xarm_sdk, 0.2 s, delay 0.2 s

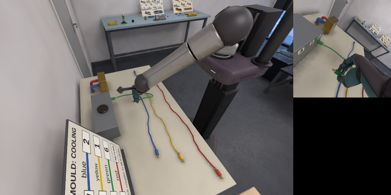R 539 -34 77, 0 1 -100, -7 -100 -1, 8, tips 15 33 124, 24 57 126, 6 55 125, -10 43 56, -22 42 51. Base. Camera 673 516 648, -24 -67 -70, -94 35 -1
arm.set_servo_cartesian([538.9, -33.9, 76.9, -179.7, 0.0, -4.0])
arm.set_gripper_position(69)
arm.move_thumb(14.9, 33.3, 124.4)
arm.move_index(23.6, 57.1, 125.7)
arm.move_middle(5.8, 55.0, 125.3)
arm.move_ring(-9.9, 43.0, 55.8)
arm.move_little(-21.8, 41.5, 50.7)
base.move(0.0, 0.0, 0.0)

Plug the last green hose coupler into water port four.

arm.set_servo_cartesian([587.4, -33.9, 65.6, -180.3, 0.6, -2.7])
arm.set_gripper_position(0)
arm.move_thumb(17.1, 56.2, 115.9)
arm.move_index(21.7, 45.7, 120.7)
arm.move_middle(5.3, 45.2, 120.0)
arm.move_ring(-10.0, 43.3, 55.7)
arm.move_little(-21.3, 41.1, 51.0)
base.move(-0.1, 0.0, 0.0)
